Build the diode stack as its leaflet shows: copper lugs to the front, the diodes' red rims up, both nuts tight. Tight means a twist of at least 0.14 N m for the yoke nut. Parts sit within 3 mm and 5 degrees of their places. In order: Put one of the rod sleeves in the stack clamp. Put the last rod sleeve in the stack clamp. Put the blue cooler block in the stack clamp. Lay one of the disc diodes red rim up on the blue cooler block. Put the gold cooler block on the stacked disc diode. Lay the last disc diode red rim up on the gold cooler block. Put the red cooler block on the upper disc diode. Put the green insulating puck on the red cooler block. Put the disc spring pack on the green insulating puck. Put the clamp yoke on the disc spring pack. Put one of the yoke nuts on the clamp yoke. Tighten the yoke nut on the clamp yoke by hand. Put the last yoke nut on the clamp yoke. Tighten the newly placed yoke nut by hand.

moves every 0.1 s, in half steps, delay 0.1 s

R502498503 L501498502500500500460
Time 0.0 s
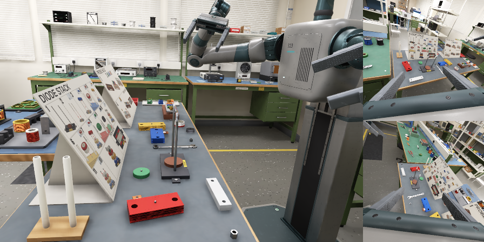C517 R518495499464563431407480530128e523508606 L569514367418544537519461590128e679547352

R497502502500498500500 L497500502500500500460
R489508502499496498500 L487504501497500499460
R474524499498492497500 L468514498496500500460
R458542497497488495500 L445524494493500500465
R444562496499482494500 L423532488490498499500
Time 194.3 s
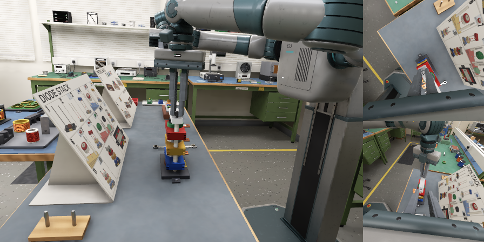C517 R489515456512564424401500484029e513486585 L498545410499600501411499545012e569485362

L507498503500636500500
L507498503498636501500
L505498501498636501500
L507498500500636500500
L507498500499636498500
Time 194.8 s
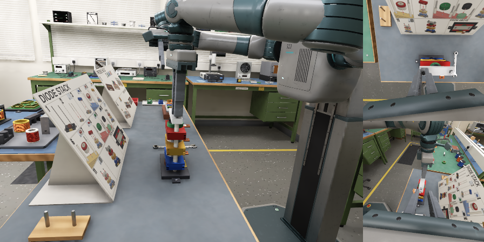C517 R489515456512564424401500484029e513486585 L498545410499600500493500600012e569485362

L507498500499636498500
L507498500500638500500
L507498500500638500500
L507498500500636500500e494500506
L507498500498636501500
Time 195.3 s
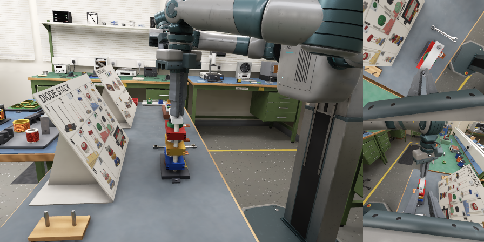C517 R489515456512564424401500484029e513486585 L498545411499600501583500556012e569487362

L507498500498636501500
L507498500498636501500
L507498500497636499500
L507498500497636499500
L507498500497636499500
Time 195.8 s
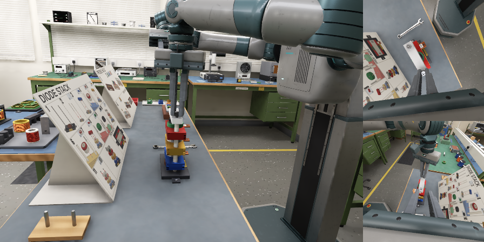C517 R489515456512564424401500484029e513486585 L498545411499600501590501457012e569487362

L505498501499636498500
L505498501499636498500e494498506
L505498501500636500500
L505498501500636500500
L505498501500608500500
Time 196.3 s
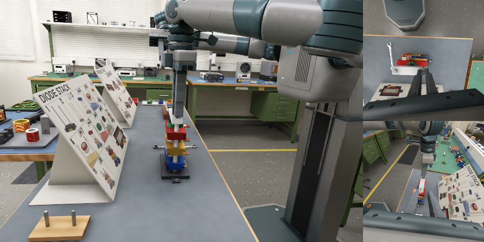C517 R489515456512564424401500484029e513486585 L498545410500600501509501400012e569487362

L505498501500564500500
hold
hold
hold
L503498501500500500500
hold
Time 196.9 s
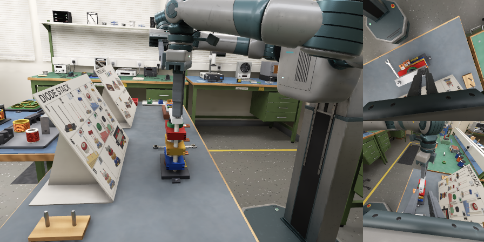C517 R489515456512564424401500484029e513486585 L498545410500600501482501402012e569488362

hold
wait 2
L503498501500456500510
L505498501499408498500
L505498501499376498500
L504498502500368500500
